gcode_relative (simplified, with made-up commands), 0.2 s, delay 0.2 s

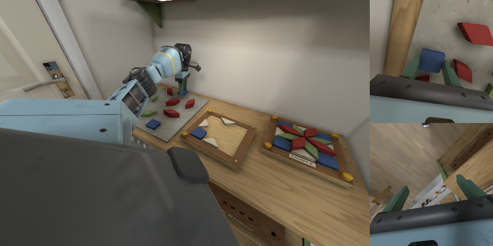R 412 -132 1062, 0 0 -100, 0 100 0, 110. L 439 751 876, 1 1 -100, -69 -72 -1, 50. Base. Head 68 39. Camera 181 80 1203, 29 72 -63, 93 -37 0

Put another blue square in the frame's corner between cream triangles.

T2 G91 G1 X7.1 Y-44.0 Z0.5 A0.0 B0.1 C-2.1 S40.2
